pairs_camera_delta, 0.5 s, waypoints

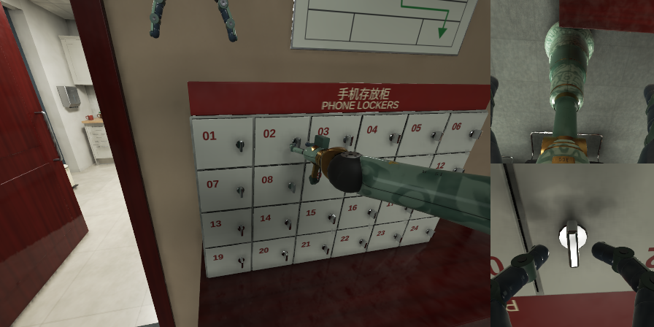R 140 -46 459, -18 -35 92, -98 6 -17, 25, tips 0 -20 96, 0 17 96. L -66 -172 238, 0 93 36, 98 -6 17, 83, tips 0 50 96, 0 -49 97. Camera 1395, 0 -93 -36

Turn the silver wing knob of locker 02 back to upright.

R: position x=+12 y=+23 z=-64 rotation rx=+0.0 ry=+0.1 rz=+0.0 grip=+15 thumb thumb_x=+0 thumb_y=-7 thumb_z=+0 index index_x=+0 index_y=+8 index_z=+0 | L: position x=+1 y=+0 z=-2
